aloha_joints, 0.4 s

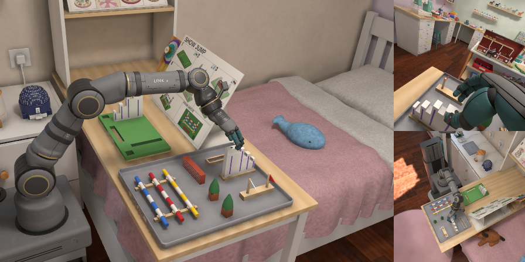R joints 8 28 0 65 -38 65 102, 601 -162 136, 41 -1 -91, -3 -100 0, 30, tips 12 18 104, 20 61 105, 5 61 105. Torso joints 348. Base. Camera -55 -993 796, 46 73 -52, 87 -49 7
[0.134, 0.492, 0.007, 1.136, -0.671, 1.137, 1.782, 0.38, 0.012, 0.018, 0.104, 0.020, 0.061, 0.105, 0.005, 0.061, 0.105, 0.348, 0.000, 0.000, 0.000]

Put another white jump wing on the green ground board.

[0.117, 0.525, -0.011, 1.203, -0.707, 1.051, 1.855, 0.28, 0.013, 0.024, 0.103, 0.019, 0.056, 0.104, 0.005, 0.057, 0.104, 0.348, 0.000, 0.000, 0.000]
